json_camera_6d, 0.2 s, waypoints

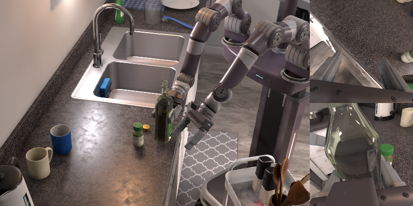R 32 56 1783, -46 69 -55, -88 -29 37, 67. L 103 134 1629, -65 75 13, -46 -51 73, 80. Camera 1189, 2 -82 -57
{"right": {"position": [0.032, 0.056, 1.783], "rotation": [-0.101, -0.660, -0.744, -0.882, -0.286, 0.374], "gripper": 0.067}, "left": {"position": [0.103, 0.134, 1.629], "rotation": [-0.612, -0.413, -0.674, -0.455, -0.513, 0.728], "gripper": 0.080}}

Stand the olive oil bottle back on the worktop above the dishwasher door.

{"right": {"position": [0.032, 0.055, 1.785], "rotation": [-0.107, -0.657, -0.747, -0.878, -0.290, 0.380], "gripper": 0.056}, "left": {"position": [0.104, 0.134, 1.629], "rotation": [-0.606, -0.422, -0.674, -0.447, -0.519, 0.728], "gripper": 0.080}}
